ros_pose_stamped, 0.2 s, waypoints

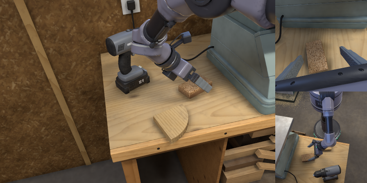R 660 -2 64, 20 -63 -75, -95 -32 1, 110. Camera 79 255 508, 79 -8 -60, -18 -98 -11
pose: {position: {x: 0.6601, y: -0.0021, z: 0.0641}, orientation: {x: 0.760, y: -0.546, z: 0.284, w: 0.208}}
gripper: {position: 0.1100}

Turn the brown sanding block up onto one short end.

pose: {position: {x: 0.6794, y: 0.0075, z: 0.0560}, orientation: {x: 0.770, y: -0.534, z: 0.286, w: 0.199}}
